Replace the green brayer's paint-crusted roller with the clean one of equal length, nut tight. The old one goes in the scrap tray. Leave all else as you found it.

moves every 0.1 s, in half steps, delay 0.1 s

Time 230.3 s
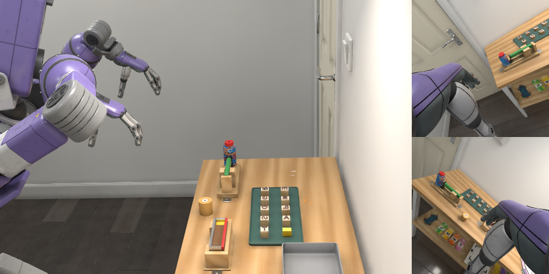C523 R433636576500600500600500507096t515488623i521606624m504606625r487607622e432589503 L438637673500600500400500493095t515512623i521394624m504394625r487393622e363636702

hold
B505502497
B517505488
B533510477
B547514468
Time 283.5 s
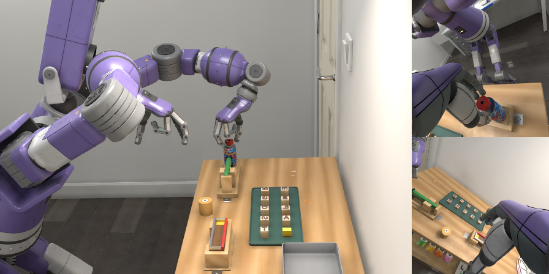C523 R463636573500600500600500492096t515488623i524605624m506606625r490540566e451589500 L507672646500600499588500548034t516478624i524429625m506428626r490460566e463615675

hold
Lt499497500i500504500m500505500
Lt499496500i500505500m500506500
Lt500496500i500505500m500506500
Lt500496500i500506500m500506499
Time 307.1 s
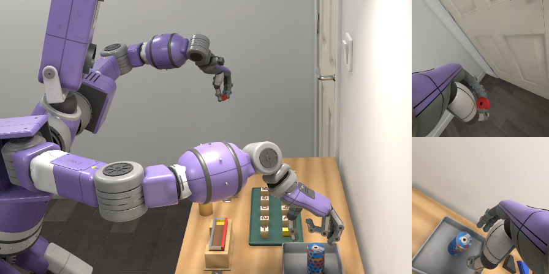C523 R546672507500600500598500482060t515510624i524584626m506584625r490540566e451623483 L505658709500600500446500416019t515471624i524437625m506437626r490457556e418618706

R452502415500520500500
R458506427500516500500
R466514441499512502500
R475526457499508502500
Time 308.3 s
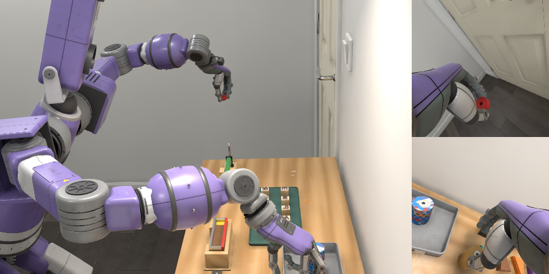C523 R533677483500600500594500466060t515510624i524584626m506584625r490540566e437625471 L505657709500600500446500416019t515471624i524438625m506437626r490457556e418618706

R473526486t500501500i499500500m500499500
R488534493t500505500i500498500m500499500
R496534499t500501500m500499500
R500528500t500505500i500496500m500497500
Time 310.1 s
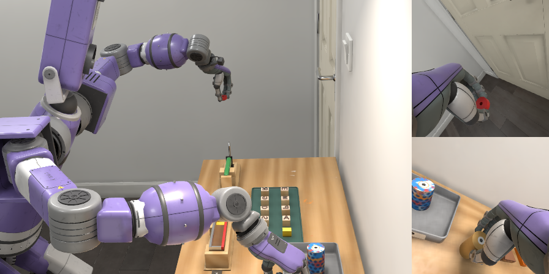C523 R529685481500600500594500465033t515521624i524569625m506569626r490540566e433628468 L504657709500600500446500416019t515471624i524437625m506437626r490457556e418618706

Rt500505500i500499500m500497499
Rt501512498i499498499m500494498r500500497
R500498500t501510499m499495499
R500484500t500510498i499497499r500500497
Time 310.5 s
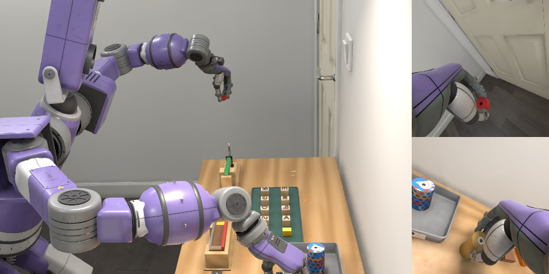C523 R529685481500600500594500465032t515522624i524569625m506569625r490540564e433628468 L504657709500600500446500416019t515471624i524438625m506437626r490457556e418618706

R500464500i500496499m500495498r500500497
R500442500t500510498i500495499m500493498
R500426500r500500497
R500410506t500511498i499495499r500501497e499462502
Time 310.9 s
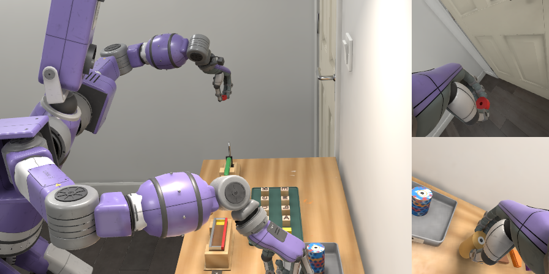C523 R529677481500600500594500465031t515522624i524568625m506569625r490540561e433626468 L504657709500600500446500416019t515471624i524437625m506437626r490457556e418618706

R498400516t500513498i499494499m500492498 Le502506501
R497404544500494500500t500514497m500492497r500501497
R492426569499488502500r500501498
R490448592500482500500
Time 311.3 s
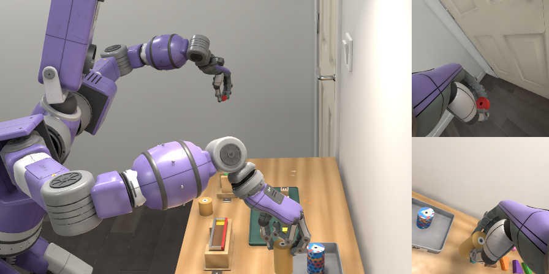C523 R528658486500600500595500468031t515522624i524568625m506568625r490541557e434620468 L504658709500600500446500416019t515471624i524438625m506437626r490457556e418619706

R487476606500480500500r500501499e518478515
R487494610502478501500
R489498613502478501500
R487500612500478500500
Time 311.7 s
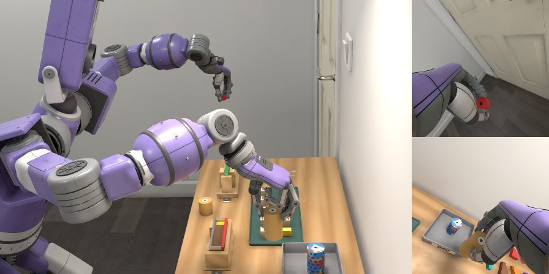C523 R525653508500600500598500482031t515522624i524568625m506568625r490542556e437615471 L504657709500600500446500416019t515471624i524438625m506437626r490457556e418619706

R487500612500476500500
R486500614500476500500
R487500610502478501500
R487500610502478501500e537484539
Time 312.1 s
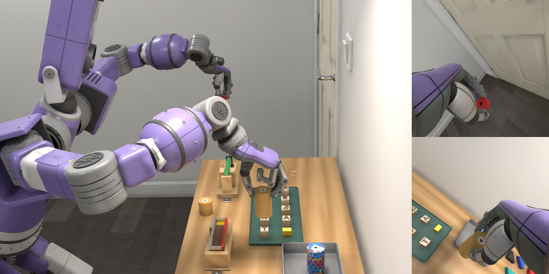C523 R522653531500600499600500498031t515522624i524568625m506568625r490542556e443615477 L504657709500600500446500416019t515471624i524438625m506437626r490457556e418619706

R486500614500476500500e539486544
R486498614500476500500e542490549
R487500612500478500500e542494554
R487500610502478501500e541492557
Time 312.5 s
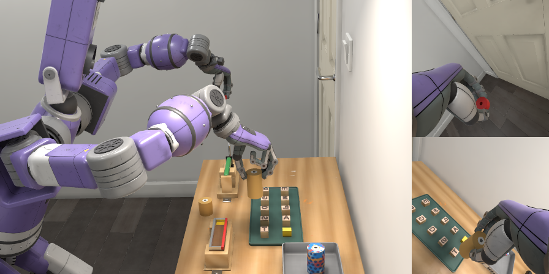C523 R519653554500600500599500514031t515522624i524568625m506568625r490542556e452612486 L504657709500600500446500416019t515471624i524438625m506437626r490457556e418619706

R487500612500476500500
R487498612500476500500
R487500612500478500500
R487500610502478501500
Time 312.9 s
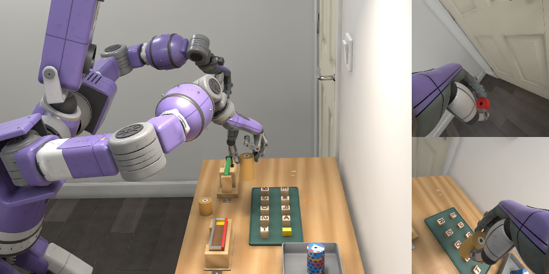C523 R516654577500600499595500530031t515522624i524568625m506568625r490542556e460611499 L504658709500600500446500416019t515471624i524438625m506437626r490457556e418619706

R487500612502476501500
R487500612501476498500
R487500612501478498500
R487500612500478500500
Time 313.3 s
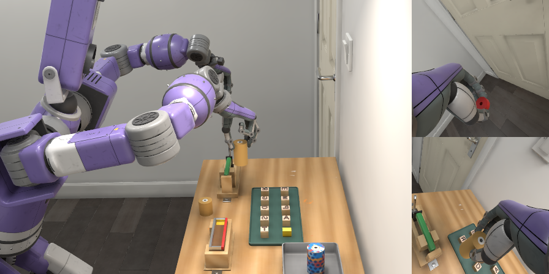C523 R513654600500600500589500545031t515522624i524568625m506568625r490542556e466611515 L505657709500600501446500416019t515471624i524438625m506437626r490457556e418619706

R487500610500478500500
R486498610503478499500
R486498608503478499500
R488500598500480500500
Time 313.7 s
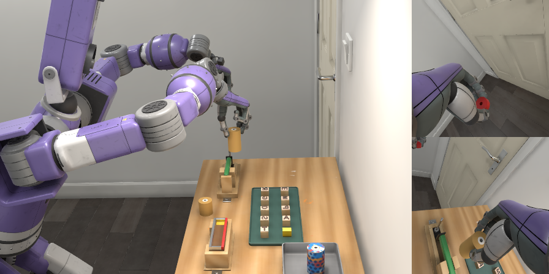C523 R510653623500600500581500559031t515522624i524568625m506568625r490542556e469612534 L505658709500600500446500416019t515471624i524438625m506437626r490457556e418619706

R491502590500482500500
R491504578501486498500
R491506565501490498500
R493512549501494498500
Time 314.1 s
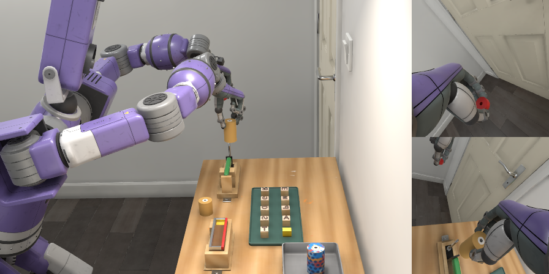C523 R507654640500600499573500568031t515522624i524568625m506568625r490542556e467613550 L505658709500600500446500416019t515471624i524438625m506437626r490457556e418619706

R497516533
R499512515
R501504504502500501500
hold
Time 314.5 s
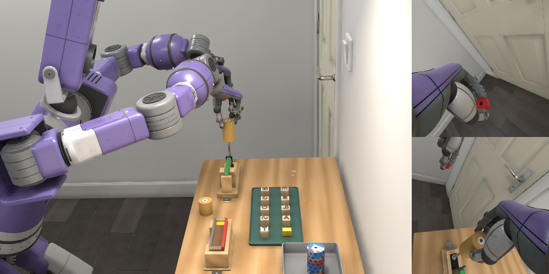C523 R507657646500600500572500569031t515522624i524568625m506568625r490542556e466615558 L505658709500600500446500416019t515471624i524438625m506437626r490457556e418619706

hold
R499502502
R497506501499500497500
R497508501
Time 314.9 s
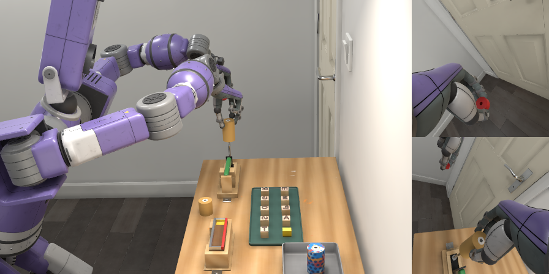C523 R507657646500600500572500569031t515522624i524568625m506568625r490542556e466615558 L504657709500600500446500416019t515471624i524438625m506437626r490457556e418619706

R500508500
R500510500
R500510500
R500512500
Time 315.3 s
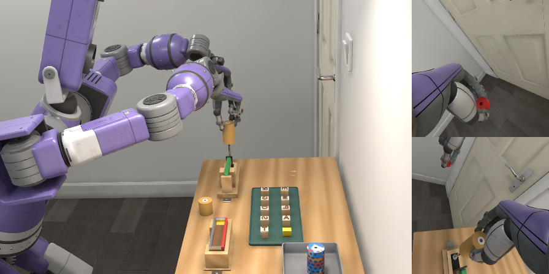C523 R506659646501600500572499569031t515522624i524568625m506568625r490542556e466616558 L504657709500600500446500416019t515471624i524438625m506437626r490457556e418619706

R500512500
hold
hold
hold
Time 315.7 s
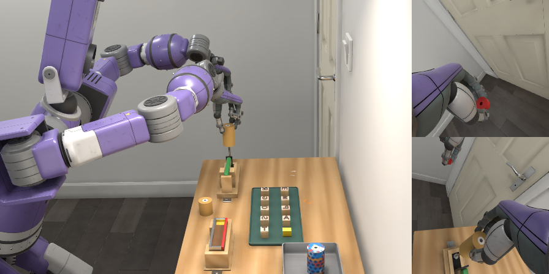C523 R506661646501600500572499569031t515522624i524568625m506568625r490542556e466617557 L504657709500600500446500416019t515471624i524438625m506437626r490457556e418619706

R500512500
R500524500
R500534500
R500538500
R500542500
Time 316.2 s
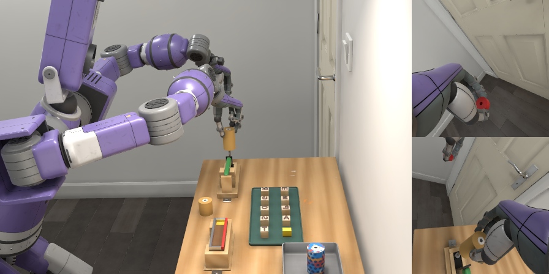C523 R506665646501600500572499569031t515522624i524568625m506568625r490542556e466619557 L504657709500600500446500416019t515471624i524438625m506437626r490457556e418619706

R500540500t499514497m500493498r500501500
R500538500
R500536500
R500530500
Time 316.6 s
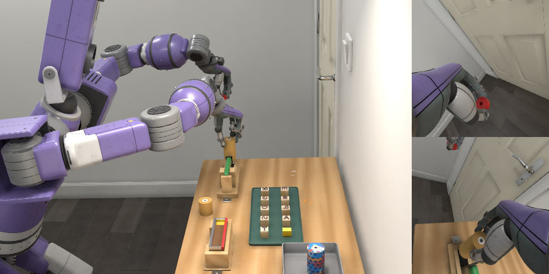C523 R506673646501600500572500569031t514523624i524568625m506569626r490543556e467623557 L504657709500600500446500416019t515471624i524438625m506437626r490457556e418619706

R500524500
hold
hold
R500500500
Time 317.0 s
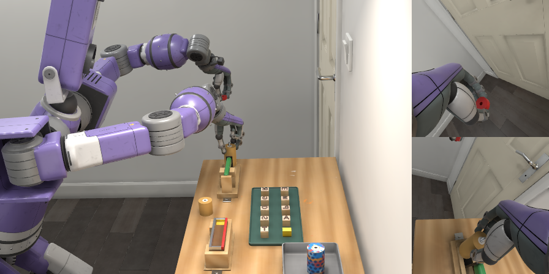C523 R506678646501600500572500569031t514523624i524568625m506569626r490543556e467626557 L504657709500600500446500416019t515471624i524438625m506437626r490457556e418619706

hold
Rt501511498i499495499m500494498 Lt502483495
Rt500504500i500498500m500498500
Rt500499500i500501500m500501500
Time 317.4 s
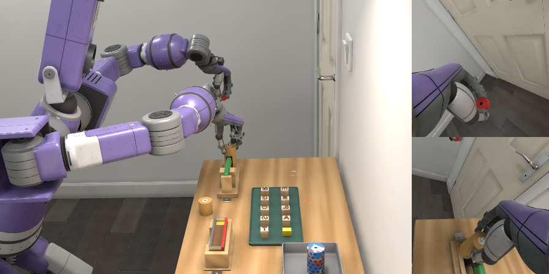C523 R506678646501600500572499569031t514522624i524568625m506569626r490543556e467626557 L504657709500600500446500416019t515471624i524437625m506437626r490457556e418619706

Rt500499500i500502500
Rt500499500i500502500m500502500
Rt500498500i500503500m500503500
Rt500495500i500506500m500507500r500499501
Rt501490500i500511500m500511500r500498505
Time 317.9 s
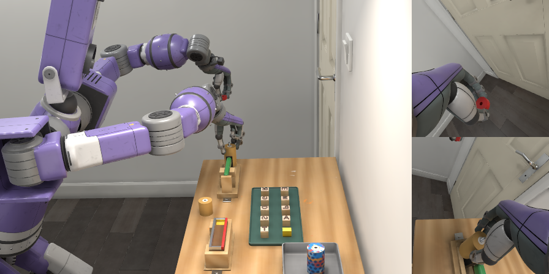C523 R506678646501600500572499569036t514520625i524570625m506571626r490543556e467626557 L504657709500600500446500416019t515471624i524437625m506437626r490457556e418619706

Rt501490500i500512500m500511500r500497507
Rr500498507
Rr500499505
Rr500500503
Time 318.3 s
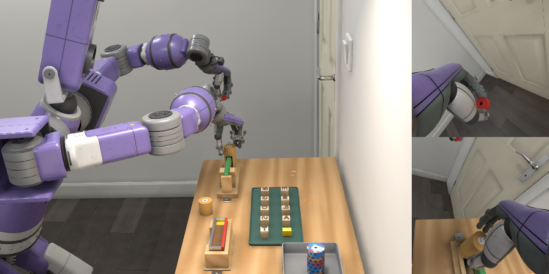C523 R506678646501600500572499569058t515510625i524583626m506583626r490540563e467626557 L504657709500600500446500416019t515471624i524437625m506437626r490457556e418619706

hold
Rr500500501
R500496500
R500474500
R499450496 L499500496
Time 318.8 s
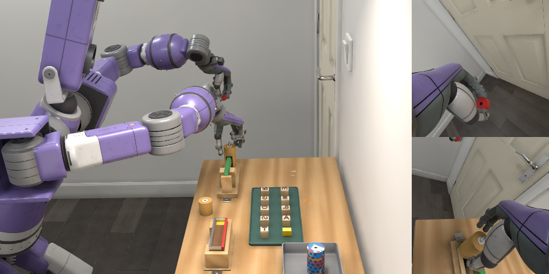C523 R506678646501600500572500569060t515509625i524584625m506584626r490540566e467626557 L504657709500600500446500416019t515471624i524437625m506437626r490457556e418619706

R495430479500502500500 L500502477
R489426460500506500500m500500499 L501504451
R481440429499512502500 L501504426
R472462407499516502500 L501506411
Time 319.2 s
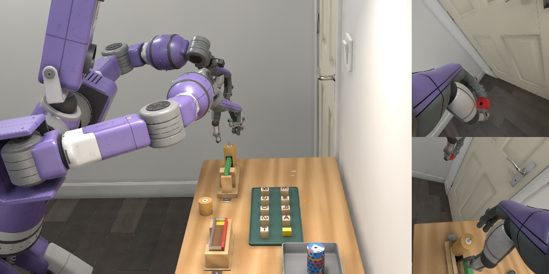C523 R505664641501600500574499567060t515509625i524584625m506584625r490540566e467618553 L505658702500600500446500416019t515471624i524437625m506437626r490457556e419617706

R471476394499518502500 L500508400
R469482391499518502500 L500508394
R471484392499518502500 L503508393
R470484389499518502500 L504508391
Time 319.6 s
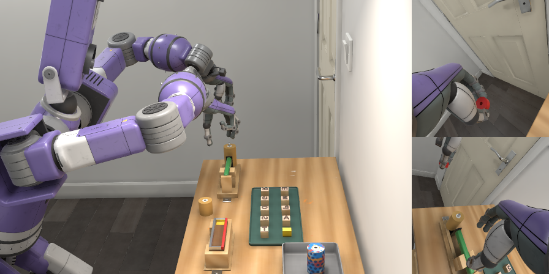C523 R499659620501600500582499558060t515509625i524584625m506584625r490540566e469612533 L505659682500600501446501416019t515471624i524437625m506437626r490457556e426608702

R469484391499518502500e476476402 L502508394
R469486393499518502500 L500508400
R469484393499520502500 L500508406
R469484391499520502500 L501508415
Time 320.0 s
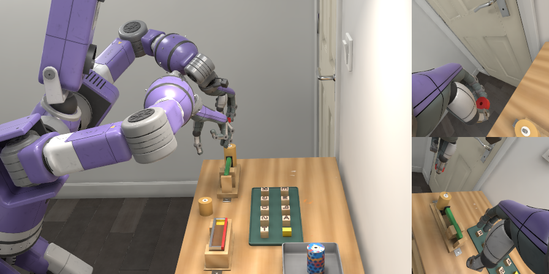C523 R494656598501600500588499547060t515509625i524584625m506584625r490540566e465608513 L506661661500600501446501416019t515471624i524437625m506437626r490457556e438598692

R471484392499520502500 L502512430
R472486396499518502500 L501518445
R474486403499516502500 L500524464
R476488415499514502500 L501526481
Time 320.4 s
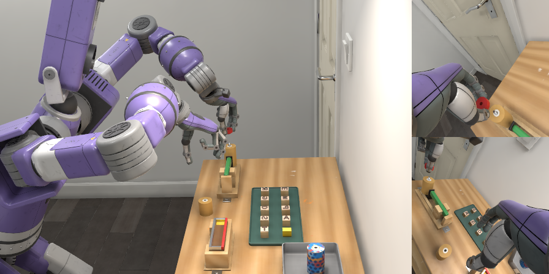C523 R488652576500600501594500534060t515509625i524584625m506584625r490540566e456607494 L506664647500600501446501416019t515471624i524437625m506437626r490457556e447593683

R479488429497512501500e453498442 L500518494
R481490440497510501500e456494452
R486492450500510500500
R490496462500508500500
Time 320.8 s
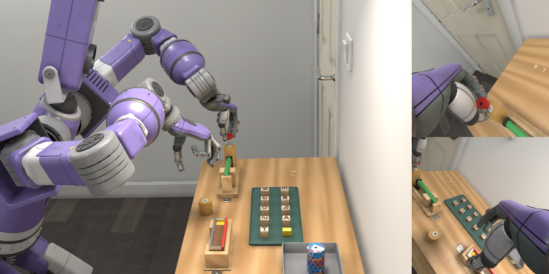C523 R484650562500600500596500527060t515509625i524584625m506584625r490540566e446607481 L506667646500600500446500416019t515471624i524437625m506437626r490457556e449594681

R495498479
hold
hold
hold
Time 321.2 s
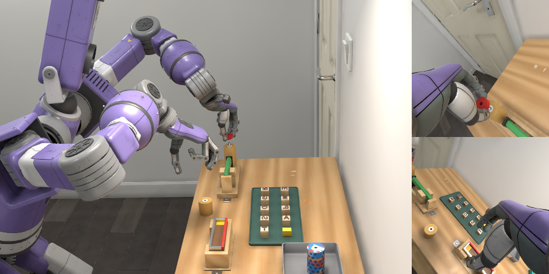C523 R483649558500600500597500524060t515509625i524584625m506584625r490540566e442608478 L506667646500600500446500416019t515471624i524437625m506437626r490457556e449594681

L502506501501500503500
L504514501502500505500
L504516501
L502512501
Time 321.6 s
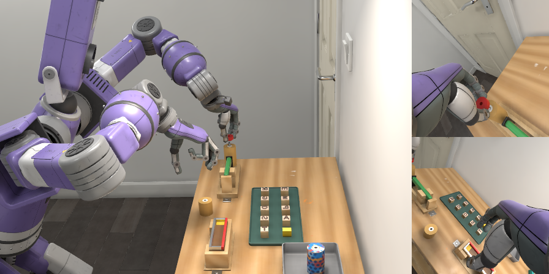C523 R483649558500600500597500524060t515509625i524584625m506584625r490540566e442608478 L507669646498600501446500416019t515471624i524437625m506437626r490457556e450594680

L499508502
L499510502
L500512500
L500512500
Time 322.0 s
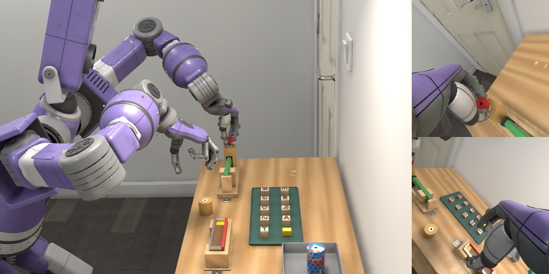C523 R483649558500600500597500524060t515509625i524584625m506584625r490540566e442608478 L507671646498600501446500416019t515471624i524438625m506437626r490457556e451595680

L500508500
hold
hold
L500502500500518500500
L502502501499542502500
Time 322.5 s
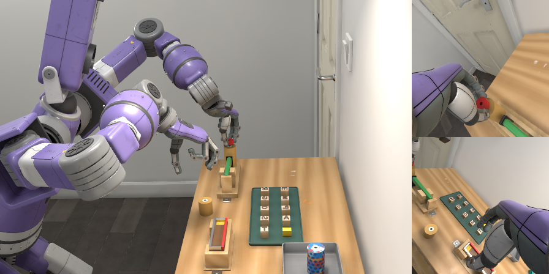C523 R483649558500600500597500524060t515509625i524584625m506584625r490540566e442608478 L507672646498600501446500416019t515472624i524438625m506437626r490457556e452595680

R500500500 L499502502497572501500
L499502502497596501500
L500504500497610501500e421554582
L500504500497610501500
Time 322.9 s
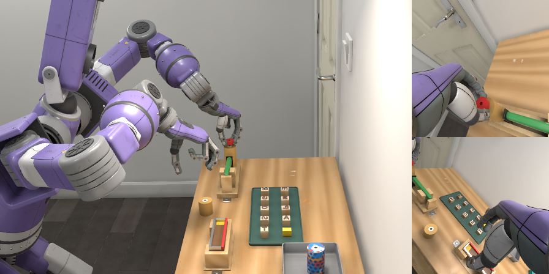C523 R483650558500600500597500524060t515509625i524584625m506584625r490540566e442608478 L507672646497600501415499448019t516472624i524438625m506437625r490457556e442599689

L500502500497604501500
L500502500497598501500
L500502500497594501500
L500502500496588501500
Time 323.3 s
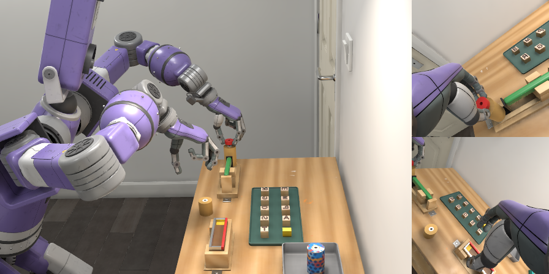C523 R483649558500600500597500524060t515509625i524584625m506584625r490540566e442608478 L507672646497600502402497518019t516472624i524438625m506437625r490457556e430608700

L502502501496586501500
L502502501497586501500e518520496
L502502501497588501500t499482495i499508498
L499504502497594503500e548514479
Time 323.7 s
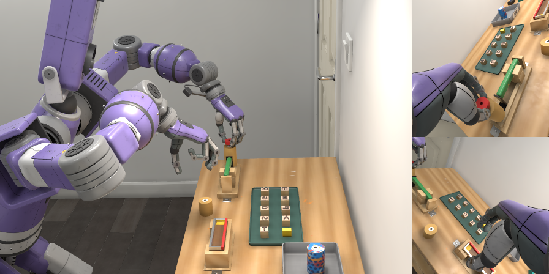C523 R483649558500600500597500524060t515509625i524584625m506584625r490540566e442608478 L507672646498600502430497571019t516472624i524437625m506437625r490457556e430612701

L499502502497604501500
L500504500497610501500
L501504498497612503500
L500504500499612504500
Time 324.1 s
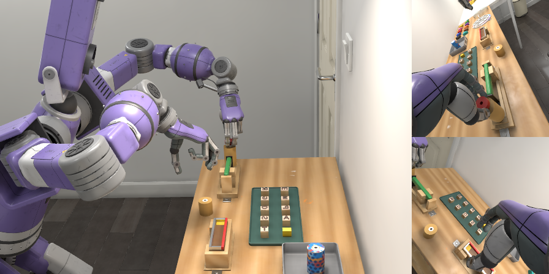C523 R483649558500600500597500524060t515509625i524584625m506584625r490540566e442608478 L507672646498600502492498600018t516471624i524437626m506437626r490457556e441613695

L502504501499612504500
L502504501499614502500
L500504500499610502500
L500504500499610502500
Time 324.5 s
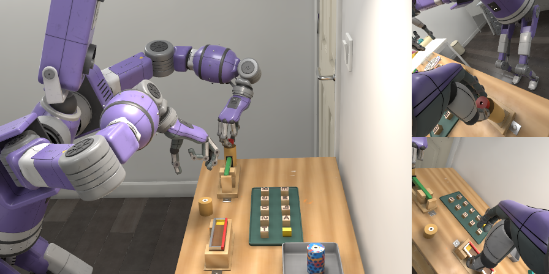C523 R483649558500600500597500524060t515509625i524584625m506584625r490540566e442608478 L507672646498600501564500576018t515470624i524437626m506436626r490457556e458613681

L500504500499614504500
L502502501499602502500
L500504500501584503500
L499504502502556501500
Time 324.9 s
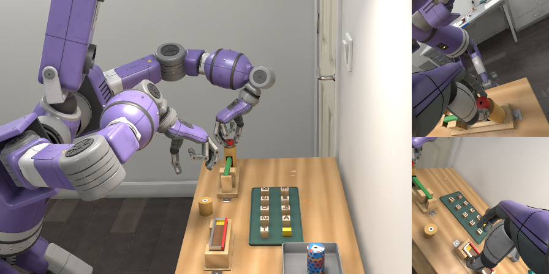C523 R483650558500600500597500524060t515509625i524584625m506584625r490540566e442608478 L507672646498600501599502513018t515470624i524437626m506436626r490457556e467613669

L499502502502526501500
hold
hold
L502504501t500492498i499504499m500505498
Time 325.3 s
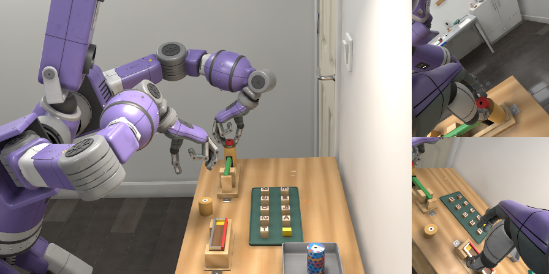C523 R483649558500600500597500524060t515509625i524584625m506584625r490540566e442608478 L507672646498600501599502488018t515470624i524437626m506436626r490457556e468612666

Lt501500500i500501500m500501500
L502502501500498500500t500501500i500499500m500499500
L502502501499496497500t500501500i500498500m500498500
L502502501499488497500t500502500i500497500m500498500
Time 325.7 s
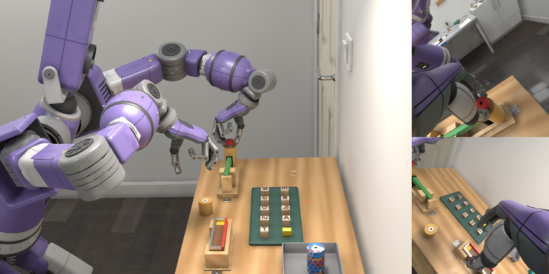C523 R483649558500600500597500524060t515509625i524584625m506584625r490540566e442608478 L507672646498600501599502488021t515472624i524436626m505435626r490457556e468612666

L500500500499474497500t500502500i500497500m500497500
L500500500499440497500t500506500i500493500m500493500r500502504
L500500500499410497500t500504500m500495499r500501505
L500500500500394500500i499496499m501497499r500501505
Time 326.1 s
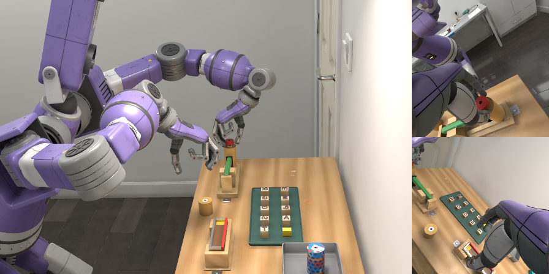C523 R483650558500600500597500524060t515509625i524584625m506584625r490540566e442608478 L507672646500600500600500509028t514475624i525432626m506431626r490457557e466613669

L500498500500390500500i499499499r500501505
L500498500500392500500r500501505
L499498502498392499500r500501504
L499500502498390499500
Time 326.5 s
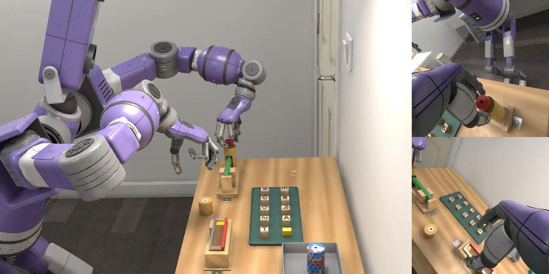C523 R483649558500600500597500524060t515509625i524584625m506584625r490540566e442608478 L507672646500600501567499574034t514477624i524428625m506428625r490459564e458613680

L499500502498392499500r500501501
L498500499500392500500
L498500499500390500500
L498498499499396497500
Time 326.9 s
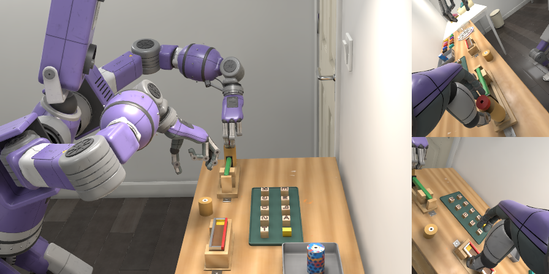C523 R483650558500600500597500524060t515509625i524584625m506584625r490540566e442608478 L507673646499600501496499600034t514478624i523428625m506428625r490460566e442613694

L500498500499402497500
L501498498498408499500e452490521
L501500498498414499500
L499500497500418500500
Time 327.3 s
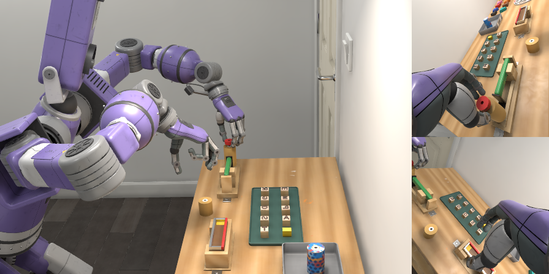C523 R483649558500600500597500524060t515509625i524584625m506584625r490540566e442608478 L507673646500600500433500574034t514478624i523428625m506428625r490460566e429613701

L498500499500418500500
L500500500500416500500e511492493
L502500501500412500500e529494485
L504500501500400500500
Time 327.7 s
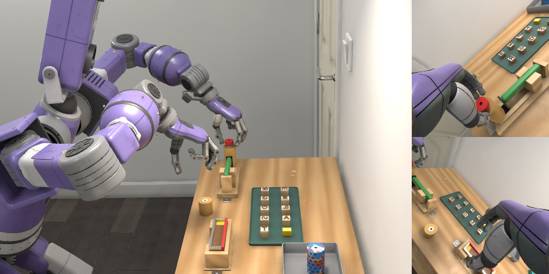C523 R483650558500600500597500524060t515509625i524584625m506584625r490540566e442608478 L507673646500600500403500526034t514478624i523428625m507428625r490460566e428610701

L502498501500394500500
L502498501501390498500e580450433
L502500501503390499500
L502502501502390501500
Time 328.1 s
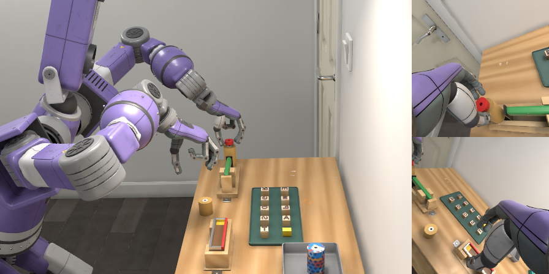C523 R483649558500600500597500524060t515509625i524584625m506584625r490540566e442608478 L507672646500600500410500455034t514478624i523428625m507428625r490460566e440603693

L501500498500388500500
L499500497500390500500
L499500497499398502500
L500500500501416503500
